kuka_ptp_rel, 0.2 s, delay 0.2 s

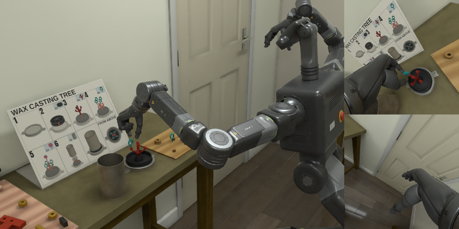R joints 155 79 -91 115 -78 105 -143, 345 -366 281, 0 0 -100, 100 0 0, 96, tips 15 -12 123, 21 106 124, 4 106 125, -13 107 122, -28 104 102. L joints 102 82 -71 93 82 -76 14, 503 501 125, 0 0 -100, -100 -6 0, 8, tips 15 -30 125, 15 -64 126, 7 -43 74, -9 -40 66, -21 -39 59. Torso joints 193. Base. Camera -438 1416 787, 58 -70 -41, -78 -62 -4

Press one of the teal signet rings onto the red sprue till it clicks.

L: PTP_REL {A1 -0.92, A2 0.36, A3 -0.34, A4 0.34, A5 -0.11, A6 1.25, A7 0.13}
L: GRIP(8.1)
